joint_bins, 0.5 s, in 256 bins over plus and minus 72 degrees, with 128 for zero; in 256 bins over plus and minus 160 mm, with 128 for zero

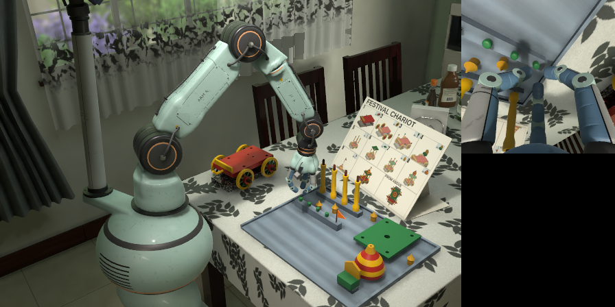R joints 35 36 110 21 33 -125, 378 -239 84, 4 13 -99, 31 94 14, 19, tips 0 -18 146, 15 9 146, -15 9 147. Torso joints 286. Base. Camera -853 -871 961, 71 53 -47, 57 -82 -6

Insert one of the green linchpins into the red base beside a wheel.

128 134 128 131 123 125 36 128 128 128 128 128 128 128 128 128 128 128 128 128
